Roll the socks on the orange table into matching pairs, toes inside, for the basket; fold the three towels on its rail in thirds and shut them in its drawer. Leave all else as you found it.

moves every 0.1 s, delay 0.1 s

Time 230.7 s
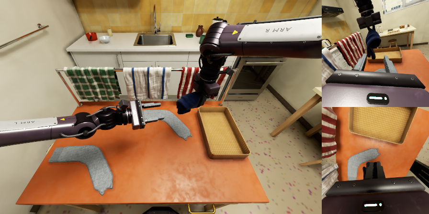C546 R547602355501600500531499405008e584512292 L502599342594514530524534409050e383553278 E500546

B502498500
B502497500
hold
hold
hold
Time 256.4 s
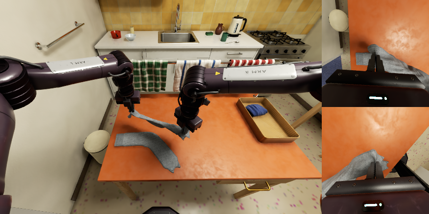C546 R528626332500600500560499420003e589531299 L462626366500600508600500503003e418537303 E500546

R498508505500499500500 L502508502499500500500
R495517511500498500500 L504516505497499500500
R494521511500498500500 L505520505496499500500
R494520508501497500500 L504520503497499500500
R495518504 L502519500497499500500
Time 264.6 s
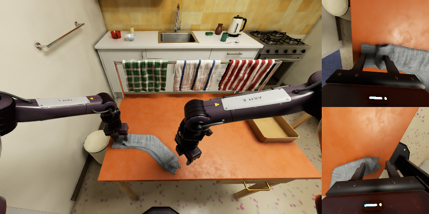C546 R527643310500600500547500412060e593541300 L444663343500600500600500505056e402553296 E500546

L501503499
L501503499
L500502499
L500502499
L501502499
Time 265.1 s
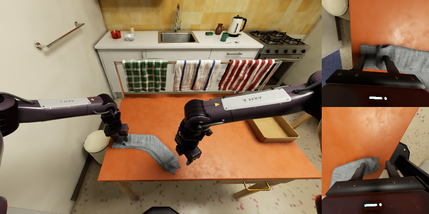C546 R527643310500600500547500412060e593541300 L444665343500600500600500505056e402554297 E500546

L501502498500500500494
hold
L500502499
hold
hold
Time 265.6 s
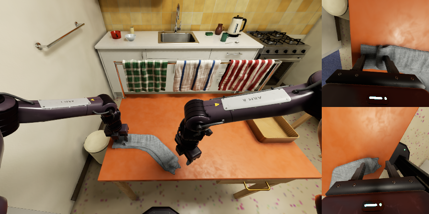C546 R527643311500600500547500412060e593541301 L444665343501600500600499505054e402555297 E500546

hold
L499502498500500501493
hold
hold
hold
L499502498500500501494
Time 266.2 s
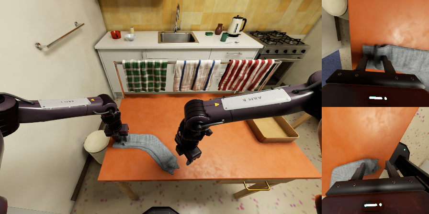C546 R527643311500600500547500412060e592541301 L444665343501600500600499505044e402555297 E500546

hold
hold
L499503498
L499503498500500501493
hold
hold
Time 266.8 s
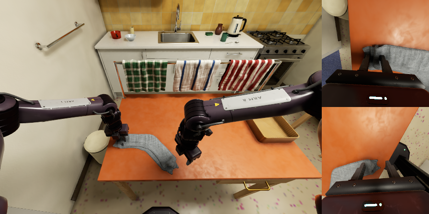C546 R527643311500600500547500412060e592541301 L444665343500600500600500505031e402555297 E500546

L499502498
L499502498500500500494
hold
hold
hold
L499503498500500501493
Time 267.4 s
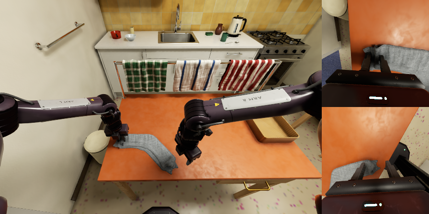C546 R527643311500600500547500412060e592541301 L444665343501600500600499505025e402555297 E500546

hold
L498502497
hold
L499502498499500501494
L499502498
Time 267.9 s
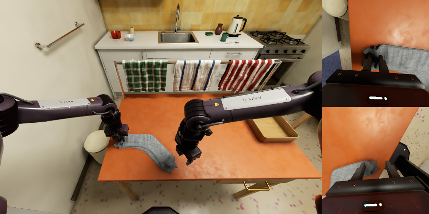C546 R527643311500600500547500412060e592541300 L444665343501600501600499504019e402555297 E500546

hold
hold
L499503498500500500494
hold
L499502498
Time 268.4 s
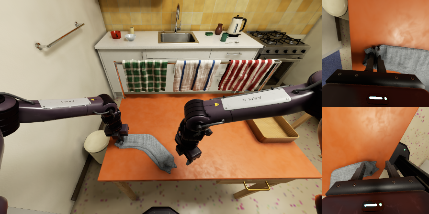C546 R527643311500600500547500412060e592541301 L444665343500600500600500504009e402555297 E500546

hold
L500503498500499501491
hold
L499503498500500500500
hold
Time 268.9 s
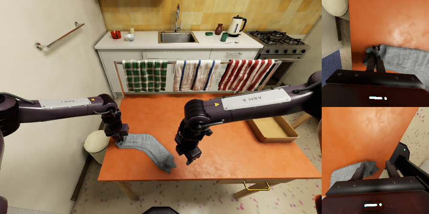C546 R527643311500600500547500412060e592541301 L444665343500600500600500505006e402554297 E500546

hold
L499502498
hold
L499503498
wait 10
L499502498
hold
L499503498
hold
hold
hold
hold
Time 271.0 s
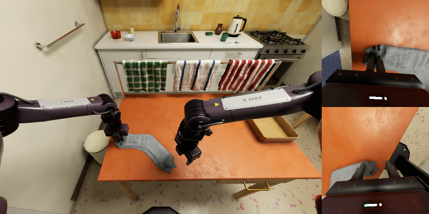C546 R527643311500600500547500412060e592541301 L444664343500600500600500505006e402554297 E500546

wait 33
R503498503501507504503 L501496498
R506496506502513507505 L502489498500498501500
R507495506502515509500 L504485498500497500500
R506494506502516509508 L506483499500498500500
R506495506501516509500 L506482499500498500500
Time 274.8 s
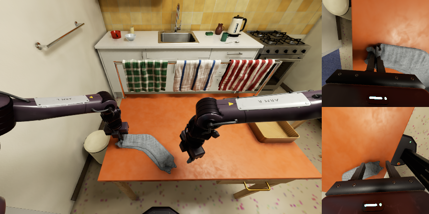C546 R530642313490599503529506405067e601543295 L445660343500600500600500508006e401553296 E500546

R505495506500515509500 L505483499500497500500
R505495506500515509500 L505483499
R504495506500515509505 L505483499499498500500
R504495506499514509500 L505482499499498500500
R504496506499514509500 L506482499500498500500
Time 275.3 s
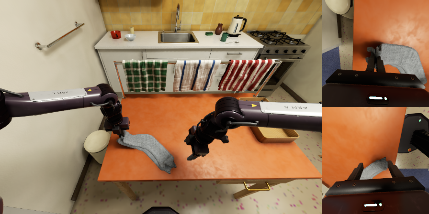C546 R532639317475596509499509400073e613546285 L448651343500600500599500512006e401549296 E500546

R504496506498514510500 L506482499500497500500
R504495505498515510505 L506482500500497500500
R503495505498514510500 L506482499500498501500
R502496505497514510500 L507482499500497500500
R502496505496514510500 L507481499500495500500e507489503
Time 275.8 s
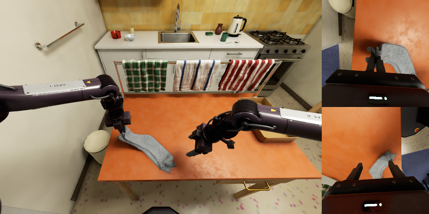C546 R534637321460591514471502404078e621550274 L452641343499600500599501516006e401545296 E500546

R502496505496513510505e507502487 L507482499500492500500e508486503
R502496505496513511500 L508481500500491500500e509484503
R501496505495513511500 L509480501500491500500e510484503
R501497504494513511500 L510480501500491500500e510486503
R500496504495512511505 L511480500500491500500e511486503
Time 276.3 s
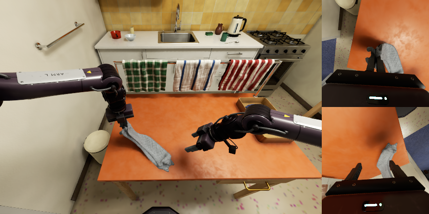C546 R535635324447583518449485415083e625552266 L456630344500600500595500531006e404537297 E500546

R499496504495512510500 L511479501500491500500e513483503
R499497504494512511500 L511479501500490500500e513483502
R499497504493511511500 L510479501500490500500e512486502
R499498503493511511504 L510480501500491500500e512486501
R498498503492511511500 L510479502500491500500e514483500
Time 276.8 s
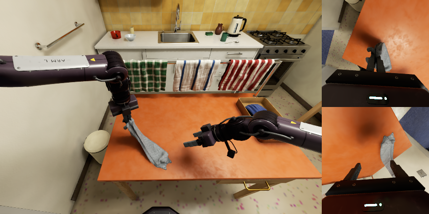C546 R535634327435573522437464432092e628554260 L463619345500600500588501547006e409528297 E500546

R498498503492511511500 L509479502500491500500e515483500
R498497503492511511500 L508479502500491500500e512486500
R498498503491510511500 L507480501500491500500e511488499
R497498503490510511500 L505481501500491500500e510490499
R497497503490510511503 L504481502500490500500e510489498
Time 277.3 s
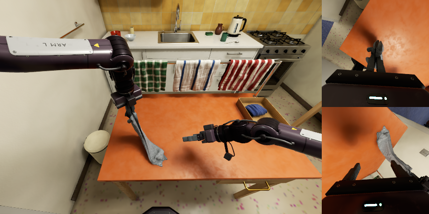C546 R534633329425562525435440453092e628556257 L468608346499600500579501561006e415519296 E500546

R497497503491509511500 L504481502500491500500e510489498
R497498503490508511505 L503481501500492500500e510488497
R497498502490508512500 L502481501500492500500e509489497
R496497502490508512500 L502481502500492500500e509490497
R496498502489508511500 L502482501500492500500e510491497
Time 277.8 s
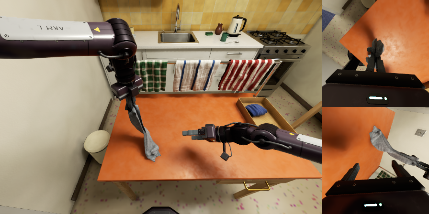C546 R533632331417549527445420478097e628558257 L470598348499600499568501573006e420513294 E500546

R496498503489507511500 L502482501500493500500e511489496
R496497502489507512500 L502481502500493500500e512487495
R496497502489507512503 L502482502500492500500e513487494
R495498502489506511500 L502482501500492500500e512490496
R495497502488505511504 L502482501500492500500e510493497
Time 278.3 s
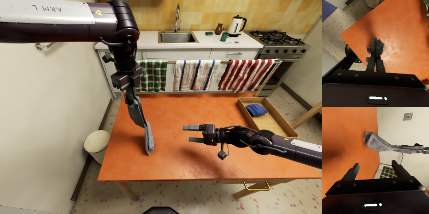C546 R531631333412536530463407503097e628561258 L472588350499600499557501582006e425506291 E500546

R495497502488505512500 L501482502500492500500e511492496
R494498501488505512506 L500483502500492500500e513491495
R494497501488504512500 L501482502501492500500e513492496
R494497501488504512500 L501482502500492500500e512495498
R494497501488503512500 L500483502500492500500e514494497
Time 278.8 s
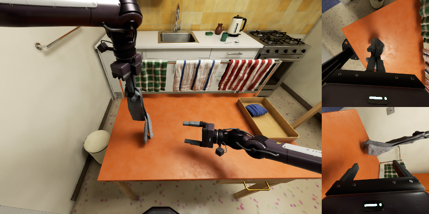C546 R528630335407522530486405528103e626565260 L473578351499600500544500590006e430501288 E500546

R494497501488503512500 L499484502500493500500e515492495
R493497501488503512500 L499483502500493500500e514494496
R493498501488502511503 L500484501500493500500e512497499
R496498500493501507500 L499490500500495500500e508499500
R498499499 Le505501501
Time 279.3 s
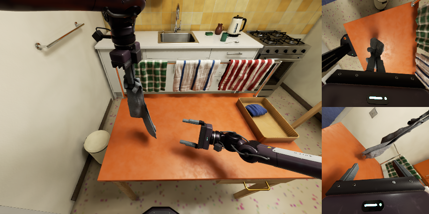C546 R525629336405509531508413549103e624570263 L473569353499600500532501595006e436497285 E500546

hold
L499500498
hold
hold
hold
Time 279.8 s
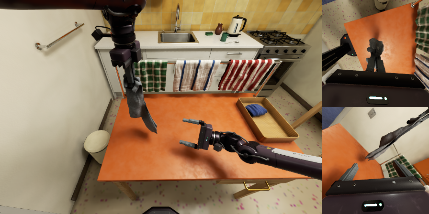C546 R525629336405508532509414549106e624571263 L473569353499600499532501595006e437497285 E500546

hold
hold
R498499499 L497500498
hold
R498499499
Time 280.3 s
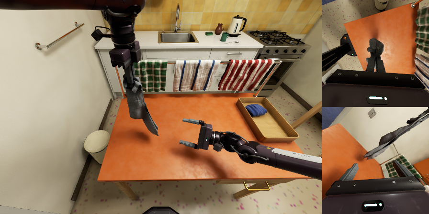C546 R525629336405508532509414549106e624571263 L473569353499600499532501595006e436497285 E500546

hold
hold
R499499499
R499497499 L499498499
R499492499e499494502 L498493499e502495502
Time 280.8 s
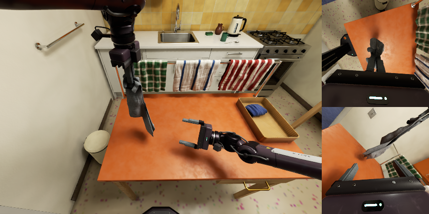C546 R525629336405508532509414549106e624571263 L473569353499600499532501595006e436497285 E500546

R499485499e499486502 L498485498e501487502
R499478499e499481501 L499478498e503481502
R499474498e500478500 L499474498e505479501
R499473499e500477501 L499473498e505479501
R499476499e500478502 L499476498e504480501
